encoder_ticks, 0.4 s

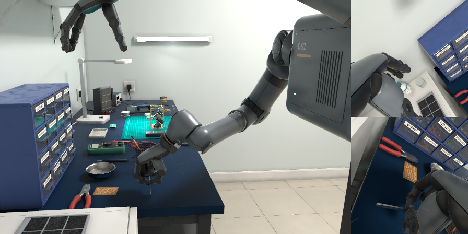R joints 1 45 -38 119 -1 -77 72, 484 -237 33, 0 -2 -100, 93 -36 0, 0, tips 17 37 107, 24 51 109, 6 44 66, -13 42 58. L joints 109 31 -70 67 -104 86 -121, 598 -102 446, 0 0 -100, -100 0 0, 96, tips 17 13 122, 29 -106 123, 6 -107 125, -18 -107 121. Torso joints 658. Camera 491 606 454, -10 -97 -24, -100 10 1
2061,2558,1616,3404,2037,1174,2870,0,17,37,107,24,51,109,6,44,66,-13,42,58,3291,2399,1251,2807,864,3024,674,96,17,13,122,29,-106,123,6,-107,125,-18,-107,121,658

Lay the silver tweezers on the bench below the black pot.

1993,2606,1633,3463,2026,1191,2887,0,18,39,106,24,47,107,6,44,66,-13,42,58,3293,2399,1252,2806,864,3025,674,96,17,13,122,29,-106,123,6,-107,125,-18,-107,121,657
